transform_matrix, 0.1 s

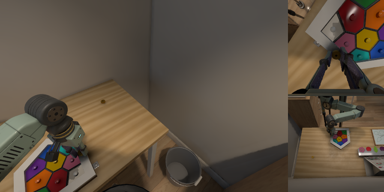R 526 126 50, 0 0 -100, 48 88 0, 23. Base. Camera 234 -31 531, 70 -27 -66, -36 -93 0
matrix: -0.878 0.479 0.001 0.526 0.479 0.878 -0.002 0.126 -0.002 -0.001 -1.000 0.050; gripper: 0.023
base: 0.000 0.000 0.000

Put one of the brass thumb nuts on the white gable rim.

gripper: 0.034
